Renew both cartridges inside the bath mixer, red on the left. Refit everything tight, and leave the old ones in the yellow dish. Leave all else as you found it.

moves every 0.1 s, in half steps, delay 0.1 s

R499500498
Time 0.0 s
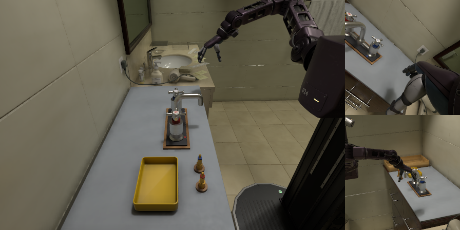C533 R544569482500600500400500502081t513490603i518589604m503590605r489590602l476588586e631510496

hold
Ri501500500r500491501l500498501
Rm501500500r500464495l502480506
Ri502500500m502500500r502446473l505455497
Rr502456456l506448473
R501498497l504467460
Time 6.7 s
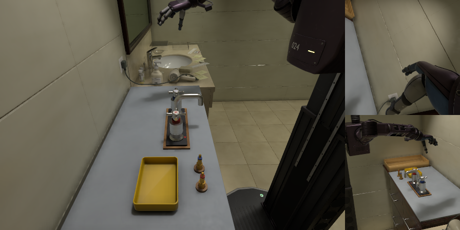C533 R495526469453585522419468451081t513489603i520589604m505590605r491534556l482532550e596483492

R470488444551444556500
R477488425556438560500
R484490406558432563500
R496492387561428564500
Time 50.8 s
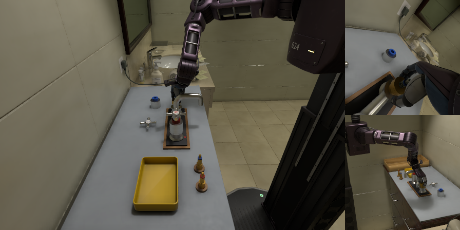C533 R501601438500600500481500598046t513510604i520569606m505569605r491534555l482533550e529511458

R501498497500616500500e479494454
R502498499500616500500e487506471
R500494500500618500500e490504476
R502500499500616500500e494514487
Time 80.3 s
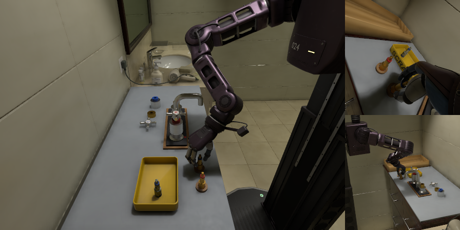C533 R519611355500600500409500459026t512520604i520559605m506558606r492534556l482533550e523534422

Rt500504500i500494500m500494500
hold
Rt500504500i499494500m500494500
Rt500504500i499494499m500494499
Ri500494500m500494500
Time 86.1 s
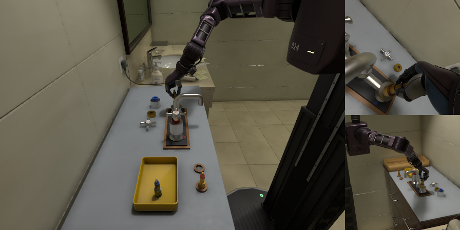C533 R500594438509599507400509504007t512527604i520546605m505547606r491534551l482534546e551512482

hold
R501500497
hold
hold
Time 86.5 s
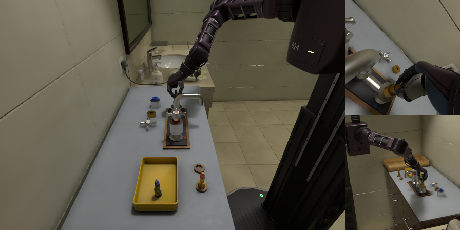C533 R500594438502600506400501504007t512527604i520546605m505547606r491534551l482534546e554514483

R503506498501500502500
R502512496502500503500
R501516497
R501516497
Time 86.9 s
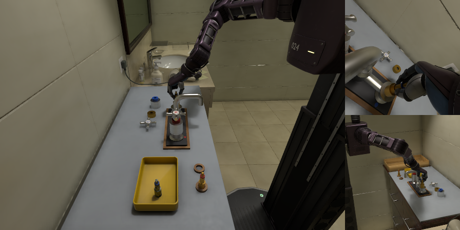C533 R500596438500600507400500503007t512527604i520546605m505547606r491534551l482534546e553515483

R502514499
R502508499e506512501
hold
R502500499
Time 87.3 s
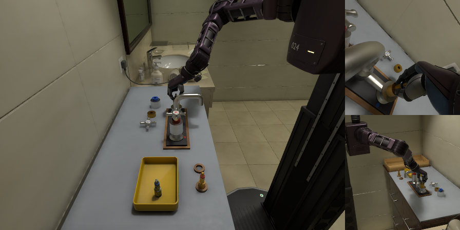C533 R500598438500600507400500504007t512527604i520546605m505547606r491534551l482534546e553517483

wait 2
Rt500503499i500499500m500498499
R502498499500502500500t501500500i500501500m500499500
Rt500498500i500502500m500502500
R501494497498502501500t500496500i500504500m500504500
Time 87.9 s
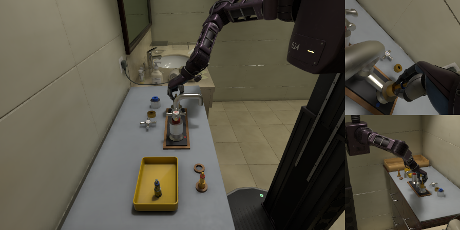C533 R501598438500600507400500504009t513526604i520547606m505547606r491534551l482534546e553517483

R501468497496502500500t499490500i500512500m500514499r500500501l500500501
R497440499493500500500t500480500i500522500m500523499r500500502l500499502
R474430500491492501500t500486500m500519499
R446442500491484501500r500500502l501499502
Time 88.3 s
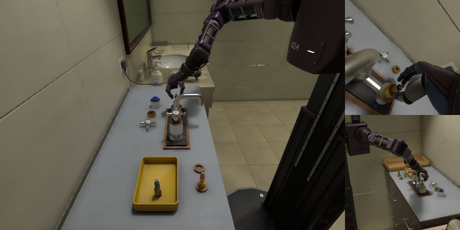C533 R500595438500600505400500505023t512519605i520555606m505556606r491534552l482534547e556515484

R420486500493476500500r500500502
R407532499497474499500l501500501
R412570498500474500500l500500501
R422584499501476502500r500500501
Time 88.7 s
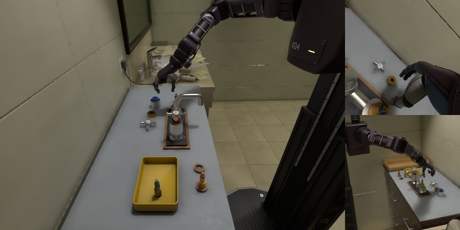C533 R487589438500600500400500491050t512508605i520570605m505571605r491534555l482533549e552512482

R436584500501480502500
R451576500501486502500
R468562498501490502500
R485546498
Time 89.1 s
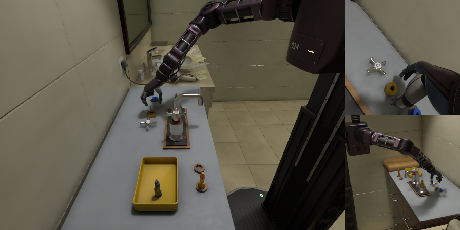C533 R473604438500600500403500478050t512508605i520570605m505571605r491534555l482533550e540519472

R497526499500498500500
hold
R502500499
hold
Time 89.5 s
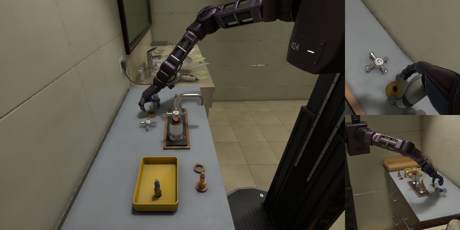C533 R471611438500600500403500475050t512508605i520570605m505571605r491534555l482533550e538522468

hold
R502516499
R502532499
R502536499
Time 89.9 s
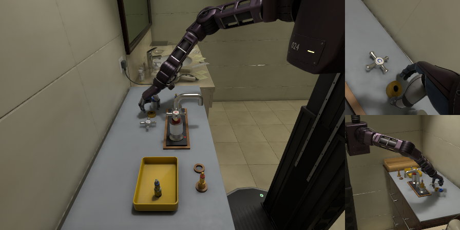C533 R471613438500600500403500475050t512508605i520570605m505571605r491534555l482533550e538523467

R502530499
R503518498
hold
hold
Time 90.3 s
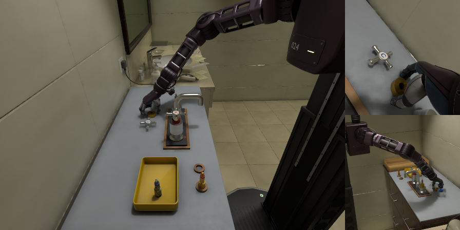C533 R471618438500600500403500475050t512508605i520570605m505571605r491534555l482533550e537528465

hold
R502498499t500505500i500495500m500495500
hold
Ri500495500m500495500
Rt500504500i500495500m500495500
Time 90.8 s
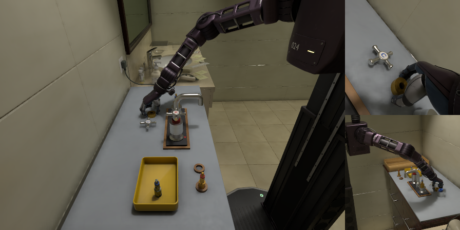C533 R471618438500600500403500475044t512511605i520567605m505568605r491534555l482533550e537528465

Rt500504500i500495500m500495500
R502498499t500504500i500495500m500495500
Rt500504500i500495500m500498500
Rt500503500i499499500
Rt501508499i499497499m500497499r500500499l500500499
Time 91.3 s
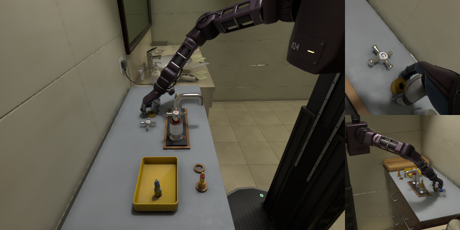C533 R471618439500600500403500475035t512514605i521561606m505562605r491534555l482533550e537528465

Rt501512498i499495499m500495499r500500497l501500498
R502494499t501513498
R502486499t501513497i499493498m500493498l501501498
R511470498r500500498l501500498
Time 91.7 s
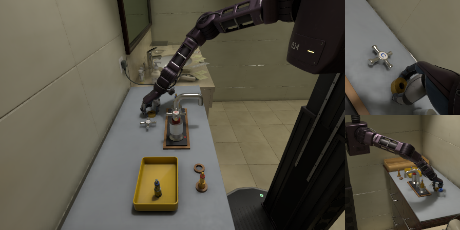C533 R471617439500600500403500475034t513516605i520561605m506562605r491534553l482533548e537528465

R524452497500500496500i499492499r500500498
R538430497499500491500r500500498l500500498
R552414496500500488500
R559404496500500488500t500513498r500500498l500500498e543438554
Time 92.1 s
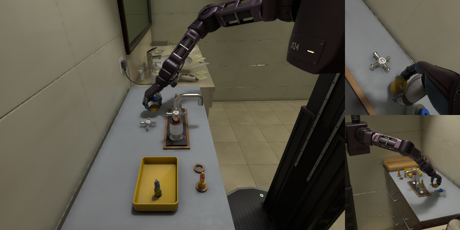C533 R475607439503600500403503476033t513515604i520561606m506562605r492534551l482533546e539521470

R563402496500500486500e555448555
R569410497499498484500
R581422497500498481500i500494499r500501498l500501499
R581454497499498479500
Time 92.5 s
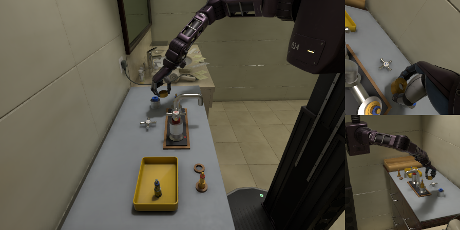C533 R488589439512599500404512475033t512515604i520560606m506562605r492534549l482533544e549510480

R572492495498500482500
R550522497499500487500
R527536498
R508530497
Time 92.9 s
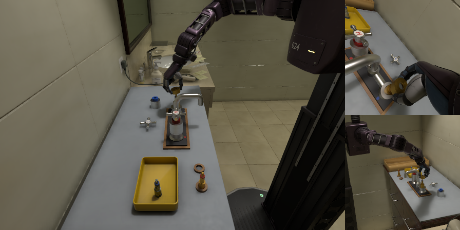C533 R501588438522598499405521475033t512515604i521560606m506562605r492535548l482534544e556508485

R501516497
hold
hold
hold
R501508497497500499500
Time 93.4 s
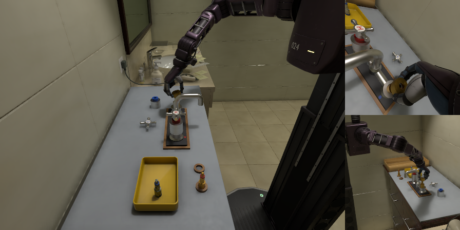C533 R501591438522597499406522475033t512515604i521560606m506562605r492535548l482534544e555510485

R498516497496500500500
R498520497
R499514498t502514498r500501499l500501499
R501508497
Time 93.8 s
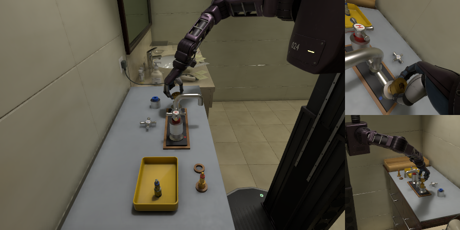C533 R500594438523597497406521475033t512515604i521560606m506562605r492535548l482534544e555511484

R502504499
R503502498
R504500500
R506500499
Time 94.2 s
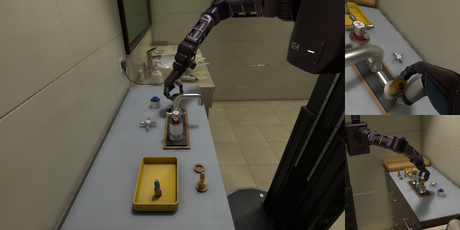C533 R500595438522597497406521475033t513515605i521560606m506562605r492536547l482535543e554511484

R506500499
R505502497499500503500
R503504498500500507500
R503504498500500514500
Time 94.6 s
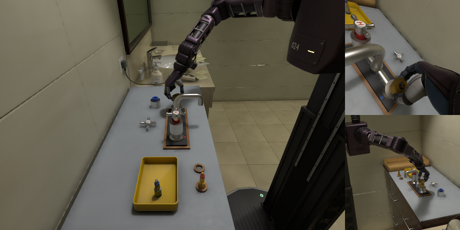C533 R501596438522598497405520475033t513515605i521561606m506562605r492536547l482535543e555512484

R502504499501500521500
R501502497502500518500
hold
R501498497499500503500
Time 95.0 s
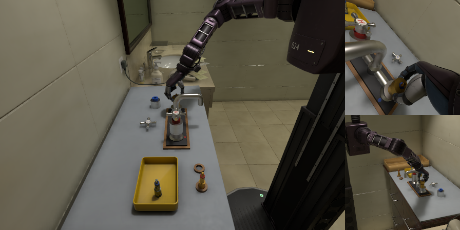C533 R501597438512599497404511475033t513515605i521561606m506562605r492536547l482535543e558514486

hold
hold
R502506499500502512500t501518496i498491498m499492498
R503514501501502521500t502519496m499491498
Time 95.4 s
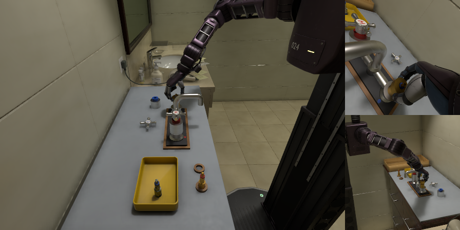C533 R501597438510599497404509475033t513515605i521561606m506562605r492536547l482535543e558514486

R504518500501500516500i498490497
R502516499500500507500
R501512497501508502500
R501510497503518501500
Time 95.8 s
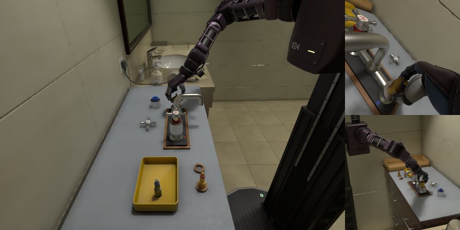C533 R501599438500600497403500475032t513515605i520560605m505561605r492536547l482535543e560517487

R502508499504536500500t501520495
R502506499504554500500e479516485
R502502499503580498500
R502498499502596499500
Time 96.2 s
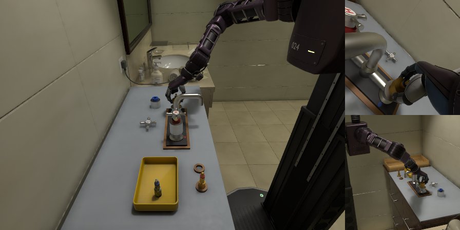C533 R501601438500600499400500497032t513516605i520561605m505562606r492536547l482535543e558520485

R502500499502594499500t500518496
R503500498500580500500e455520462
R504500495500570500500e436484453
R504502495500576500500e403438426
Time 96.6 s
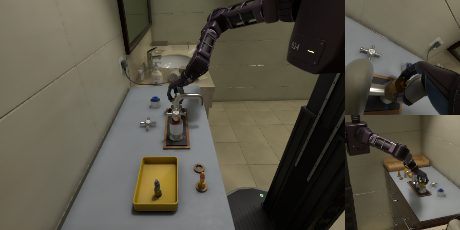C533 R501601438500600499416500554032t512516604i520561605m505562606r492536547l482535543e550525479

R503500498502592499500m500489496e389416401
R503498501503606498500e406428398
R503498501503612498500e433460407
R504498500502614499500e456480429
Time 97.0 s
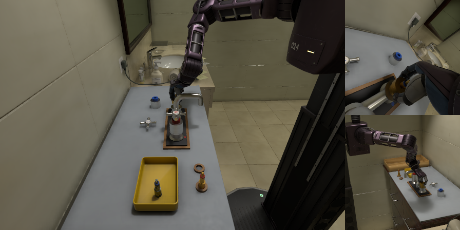C533 R501601438499600500460500592032t512517604i520561605m505563605r492536547l482535543e531513462

R504500500500614500500e470492444
R504498500500614500500e479496454
R503498498499614498500e486500466
R505500497500614500500e489510474
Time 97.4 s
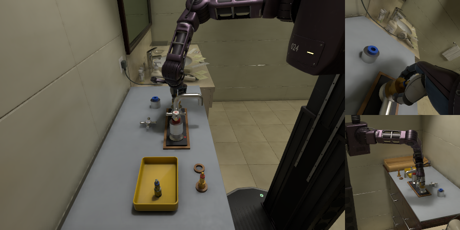C533 R501601438499600500535500593033t512516605i520561605m505562605r492536547l482535543e525510450

R505500497500614500500e493514485
R502498496500612500500e500512496
R502498496499614498500
R502498496498614501500e512518528
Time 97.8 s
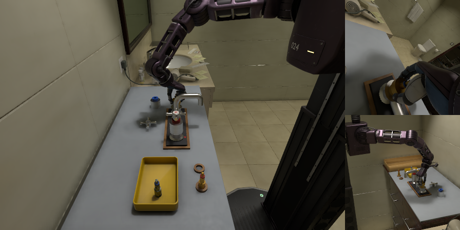C533 R501601439500600501591500542032t512516605i520560605m505562605r492536547l482535543e523512447

R502500496498614501500
R502500496498614501500
R502500496500612500500
R501500497500612500500e550510577
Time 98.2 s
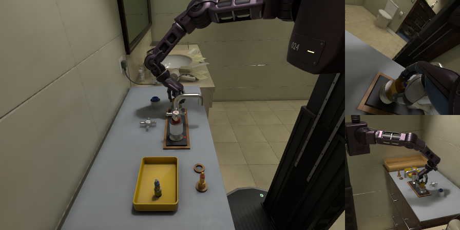C533 R501601438500600500594501466033t512516605i520560605m505562605r492536547l482535543e527515454

R501500497500614500500e568516590
R501498497498614501500
R501498497498612501500
R499498498498612501500
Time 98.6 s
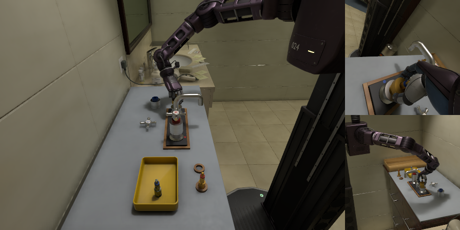C533 R501601438500600501552501415032t512516605i520560605m505562605r492536547l482535543e538516470

R500500500498614501500e574490562
R502498499498592501500
R502498499498552501500
hold
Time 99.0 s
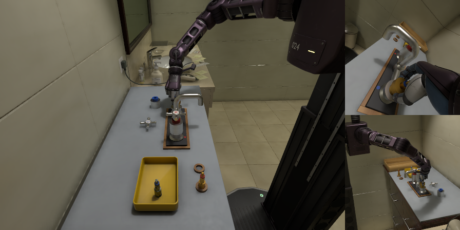C533 R501601438500600500473500404032t512516604i520560605m505562605r492536547l482535543e550514481

hold
hold
R500498500501496502500t501510498i500495499m500495498
R500500500501494502500t499500500i500499500m500499500
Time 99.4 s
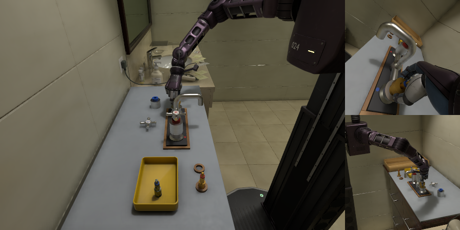C533 R501601438500600500466500406032t511516604i520560605m505562605r492536547l482535543e551513482

R500500500500484500500t500498500i500502500m500502500
R502498499500468500500t499496500i499504500m500504500
R501500497500434500500t500494500i499506500m500506500r500500501l500500501
R501500497502404499500i500506500r500497503l501498502
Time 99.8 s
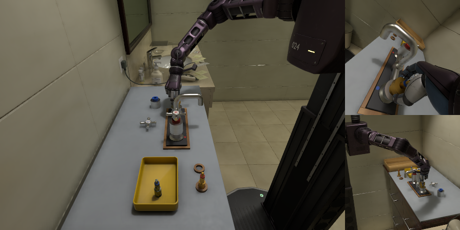C533 R501601438500600500477500403038t512514605i520564605m505564605r492536547l482535543e550514481

R500500496502388499500t501497500i500504500r500499505l500498504
R501498497500384500500t501500500i500501500r500499503l500499503
R502498496500382500500r500500502l500500502
R503498498502384499500r500501503l500501503
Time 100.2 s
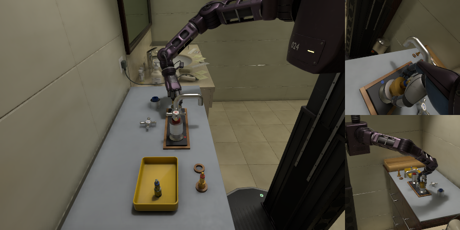C533 R501601438499600500544500410047t512509605i520569605m505569605r492534551l482533546e540519471

R502500496502382499500r500500503e438488416
R501500497502382499500l500500501e434464405
R499496498503382501500r500500502l500500501e445458414
R500494500503384501500r500500501l501499501
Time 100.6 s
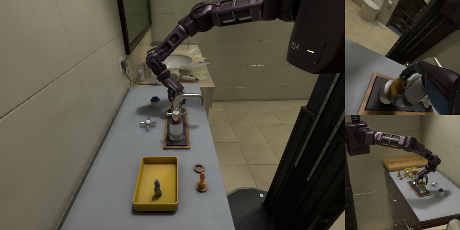C533 R501601438500600499595500468046t512510605i520568605m505569605r492534554l482534549e528517456

R503496501503384501500r500500501e476470454
R503498501503382501500
R502498499503384501500
R502498499502384499500
